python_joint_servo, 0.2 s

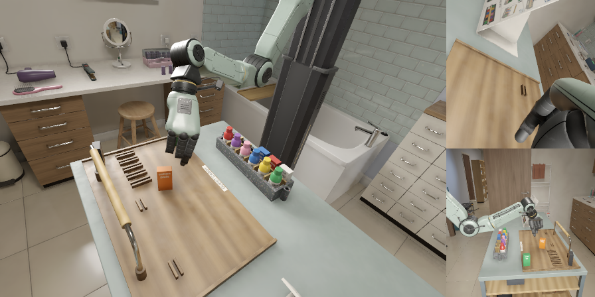R joints -5 27 85 25 -83 -52, 701 150 128, 11 -7 -99, 53 85 0, 12, tips 19 34 149, 20 78 150, 8 52 89, -13 48 80. Torso joints 774. Base. Camera 966 550 527, -57 -55 -61, -75 65 12
arm.servo_j([-0.094, 0.472, 1.486, 0.428, -1.454, -0.903])
arm.gripper.move(0.012)
arm.move_thumb(0.019, 0.034, 0.149)
arm.move_index(0.020, 0.078, 0.150)
arm.move_middle(0.008, 0.052, 0.089)
arm.move_ring(-0.013, 0.048, 0.080)
torso.move(0.774)
base.move(0.000, 0.000, 0.000)

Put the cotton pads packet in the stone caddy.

arm.servo_j([-0.065, 0.549, 1.337, 0.477, -1.428, -1.024])
arm.move_index(0.021, 0.077, 0.150)
